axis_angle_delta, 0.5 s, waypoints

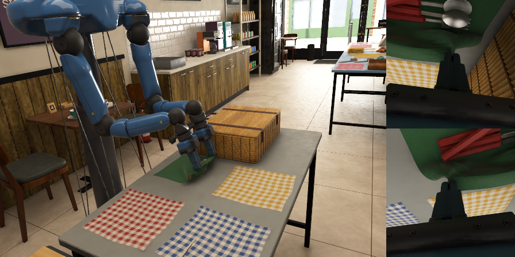R 535 -59 870, 36 0 -93, 0 100 0, 2. L 535 85 869, 36 0 -93, 0 100 0, 2. Base. Camera 1115 -1030 1451, -49 80 -34, 87 49 -7

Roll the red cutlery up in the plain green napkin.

right position: -2.2 0.0 -0.2; rotation: 0.01 -1.00 0.00 7.3; gripper: 0.0
left position: -2.6 0.0 -0.3; rotation: -0.01 -1.00 0.00 7.8; gripper: 0.0
base: 0.0 0.0 0.0
